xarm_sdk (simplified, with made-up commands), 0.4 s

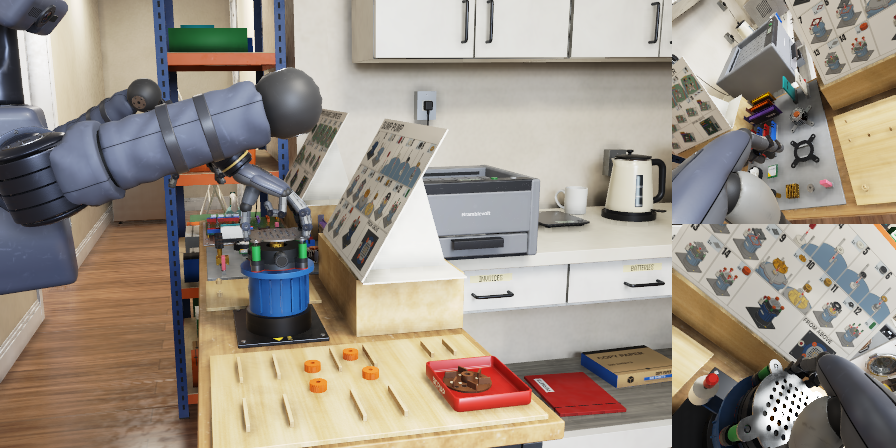R 472 -68 184, 0 -2 -100, 93 -36 1, 89, tips 15 3 124, 22 106 124, 4 109 125, -14 105 122, -22 39 59. L 471 305 240, 0 0 -100, -100 0 0, 96, tips 15 12 123, 21 -106 124, 4 -106 125, -13 -107 122, -28 -104 102. Base. Camera -62 -1149 446, 52 83 -20, 85 -53 -1
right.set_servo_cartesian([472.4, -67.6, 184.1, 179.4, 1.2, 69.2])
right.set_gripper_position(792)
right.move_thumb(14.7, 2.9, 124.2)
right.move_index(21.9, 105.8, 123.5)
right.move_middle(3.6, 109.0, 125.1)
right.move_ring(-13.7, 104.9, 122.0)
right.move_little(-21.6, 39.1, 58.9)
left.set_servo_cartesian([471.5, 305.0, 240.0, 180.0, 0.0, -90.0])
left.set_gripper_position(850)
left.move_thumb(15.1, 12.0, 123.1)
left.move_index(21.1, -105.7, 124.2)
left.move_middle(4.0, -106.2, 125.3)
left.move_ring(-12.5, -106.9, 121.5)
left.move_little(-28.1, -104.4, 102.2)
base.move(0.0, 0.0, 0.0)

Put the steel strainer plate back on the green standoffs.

right.set_servo_cartesian([472.0, -67.6, 182.2, 179.3, 1.2, 69.2])
right.set_gripper_position(661)
right.move_thumb(13.8, 23.6, 123.3)
right.move_index(21.6, 100.8, 124.8)
right.move_middle(4.0, 102.4, 126.2)
right.move_ring(-12.7, 97.6, 123.7)
left.set_servo_cartesian([471.4, 305.2, 240.0, 180.0, 0.0, -90.0])
